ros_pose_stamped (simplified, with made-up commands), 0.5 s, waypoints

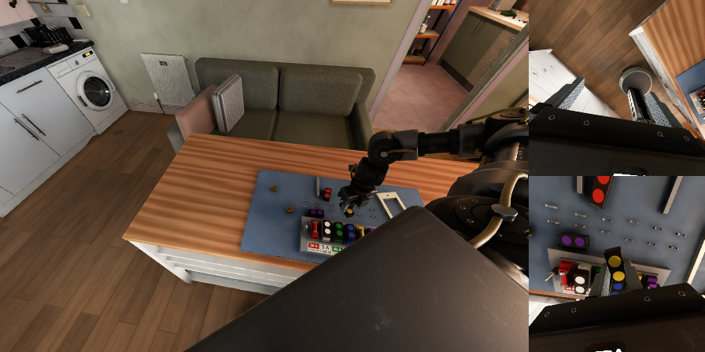R 302 -495 103, 0 0 -100, -23 -97 0, 25. L 463 432 568, 0 0 -100, 0 -100 0, 110. Base. Head -29 50. Camera 118 -37 740, 57 -31 -76, -48 -88 0
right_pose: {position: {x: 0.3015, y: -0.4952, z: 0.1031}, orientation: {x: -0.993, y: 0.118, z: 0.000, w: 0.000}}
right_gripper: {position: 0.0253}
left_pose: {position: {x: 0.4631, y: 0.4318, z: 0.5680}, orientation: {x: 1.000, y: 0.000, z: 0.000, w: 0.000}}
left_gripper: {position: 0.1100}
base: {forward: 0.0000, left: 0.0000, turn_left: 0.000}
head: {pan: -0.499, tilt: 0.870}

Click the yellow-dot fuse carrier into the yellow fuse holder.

right_pose: {position: {x: 0.2237, y: -0.4932, z: 0.1086}, orientation: {x: -0.955, y: 0.295, z: -0.001, w: 0.001}}
right_gripper: {position: 0.0003}
left_pose: {position: {x: 0.4632, y: 0.4317, z: 0.5680}, orientation: {x: 1.000, y: 0.000, z: 0.000, w: 0.000}}
